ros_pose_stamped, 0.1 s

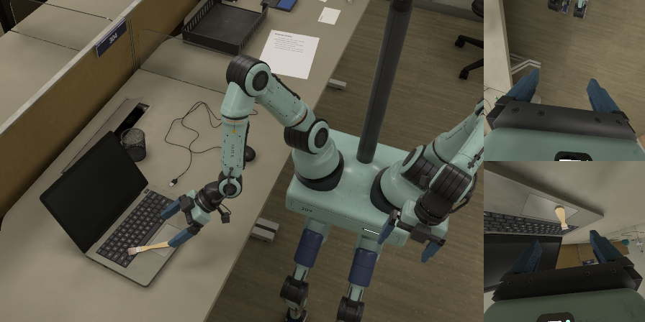R 307 -436 88, 48 -60 -64, 78 62 0, 94. L 296 167 329, 4 -18 -98, -6 98 -19, 94. Camera 1181 99 1404, -65 -25 -72, -39 92 3
right_pose: {position: {x: 0.3074, y: -0.4355, z: 0.0883}, orientation: {x: 0.394, y: 0.816, z: -0.183, w: 0.380}}
right_gripper: {position: 0.0940}
left_pose: {position: {x: 0.2956, y: 0.1671, z: 0.3292}, orientation: {x: -0.031, y: 0.995, z: -0.093, w: 0.019}}
left_gripper: {position: 0.0940}

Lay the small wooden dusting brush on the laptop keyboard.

right_pose: {position: {x: 0.3047, y: -0.4325, z: 0.1273}, orientation: {x: 0.395, y: 0.817, z: -0.182, w: 0.379}}
